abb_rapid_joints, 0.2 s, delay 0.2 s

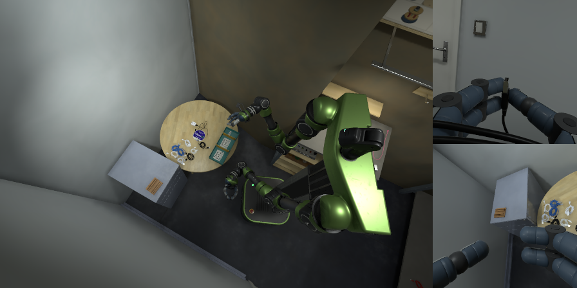R joints 39 -2 138 82 -90 97, 494 -298 796, 79 21 -57, -16 -84 -53, 30, tips 0 -24 129, 12 23 131, -12 23 131. L joints -49 15 48 -93 -102 -155, 425 124 531, -1 99 12, 100 0 7, 1, tips 0 11 144, 12 -7 146, -12 -8 146. Torso joints 821. Base. Camera 517 309 1984, 3 -36 -93, -99 -10 1
T_ROB_R: MoveAbsJ [39.1,-2.0,138.1,81.5,-89.9,97.2], vmax, fine, tool0;
T_ROB_R: g_MoveTo 29.9;
T_ROB_R: Set_thumb [0.0,-24.1,129.5];
T_ROB_R: Set_index [11.5,22.7,130.7];
T_ROB_R: Set_middle [-11.5,23.1,130.8];
T_ROB_L: MoveAbsJ [-49.2,15.0,47.8,-92.6,-101.7,-154.9], vmax, fine, tool0;
T_ROB_L: g_MoveTo 1.4;
T_ROB_L: Set_thumb [0.0,10.7,144.4];
T_ROB_L: Set_index [11.5,-7.5,146.2];
T_ROB_L: Set_middle [-11.5,-8.0,146.3];
Set_torso [821.1];
Set_base [0.0,0.0,0.0];

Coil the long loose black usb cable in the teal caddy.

T_ROB_R: MoveAbsJ [39.1,-2.1,138.2,81.5,-89.9,97.2], vmax, fine, tool0;
T_ROB_R: g_MoveTo 30.1;
T_ROB_R: Set_thumb [0.0,-23.7,130.0];
T_ROB_R: Set_index [11.5,22.5,130.6];
T_ROB_R: Set_middle [-11.5,22.4,130.3];
T_ROB_L: MoveAbsJ [-38.4,27.6,38.7,-47.2,-107.2,-164.0], vmax, fine, tool0;
T_ROB_L: g_MoveTo 0.0;
T_ROB_L: Set_thumb [0.0,-3.5,137.8];
T_ROB_L: Set_index [11.5,3.0,141.1];
T_ROB_L: Set_middle [-11.5,4.4,140.7];
Set_base [-0.1,0.1,0.0];
